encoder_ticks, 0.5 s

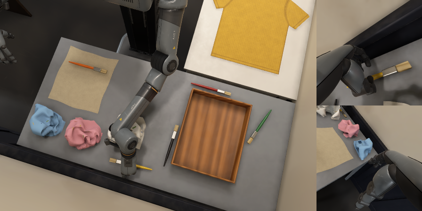R joints -19 39 28 132 64 -85 -17, 407 -409 201, 0 0 -100, 91 42 0, 96, tips 17 -13 122, 29 106 123, 6 107 125, -18 107 121. L joints 41 15 -26 51 5 -55 47, 739 227 35, 1 1 -100, -96 -30 -1, 13, tips 17 -26 107, 26 -66 109, 6 -44 74, -13 -40 66. Torso joints 720. Base. Camera 647 347 1165, -19 -6 -98, -30 95 0
1835,2487,2364,3552,2773,1079,1852,96,17,-13,122,29,106,123,6,107,125,-18,107,121,2509,2224,1752,2628,2101,1425,2585,13,17,-26,107,26,-66,109,6,-44,74,-13,-40,66,720,0,0,2048

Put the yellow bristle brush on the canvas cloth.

1835,2487,2365,3552,2773,1079,1852,96,17,-13,122,29,106,124,6,107,125,-18,107,121,2518,2206,1738,2553,2091,1485,2602,13,17,-25,107,26,-66,109,6,-44,75,-13,-40,66,720,0,0,2048
